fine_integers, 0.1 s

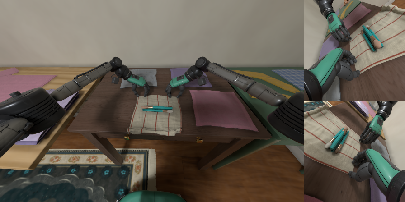R 630 -116 786, 1 3 -100, 9 100 3, 28, tips 15 25 124, 21 68 125, 4 69 125, -12 69 122, -27 72 109. L 638 81 786, 1 -4 -100, -7 100 -4, 29, tips 15 -25 125, 21 -69 126, 4 -69 126, -12 -69 122, -28 -71 109. Base. Head 3 32. Camera 181 -19 1197, 70 6 -71, 5 -100 -3
62988,-11598,78613,1463,31271,425,2822,1501,2530,12413,2096,6842,12548,413,6860,12544,-1236,6949,12164,-2708,7158,10934,63796,8054,78600,-1081,31331,-661,2871,1480,-2506,12451,2075,-6868,12567,433,-6885,12580,-1213,-6888,12193,-2755,-7111,10877,0,0,0,518,5574

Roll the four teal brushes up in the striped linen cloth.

63111,-11580,78503,1458,31278,422,2835,1455,2539,12428,2093,6848,12546,416,6789,12564,-1234,6955,12161,-2704,7176,10935,63817,8086,78314,-1075,31340,-638,2938,1496,-2411,12450,2072,-6923,12568,436,-6891,12577,-1210,-6894,12190,-2749,-7130,10877,-11,15,1,517,5575
